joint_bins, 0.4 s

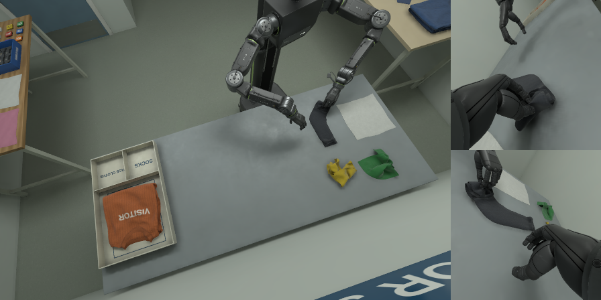R joints 55 62 -66 101 78 -50 -7, 531 -246 101, 0 0 -100, 74 67 0, 46, tips 13 11 104, 18 69 106, 3 68 105, -10 69 102, -23 71 92. L joints 83 34 -114 100 63 -21 20, 496 20 43, 5 -10 -99, -46 88 -12, 4, tips 13 -31 105, 17 -47 105, 3 -47 105, -10 -41 103, -23 -43 92. Torso joints 730. Base. Camera 843 -826 1187, -34 12 -93, 51 86 -7

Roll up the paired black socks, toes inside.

128 128 128 128 128 128 128 145 128 128 128 128 128 128 128 128 128 128 128 128 128 128 128 138 117 122 122 150 116 118 0 128 128 128 128 128 128 128 128 128 128 128 128 128 128 128 128 128 128 128
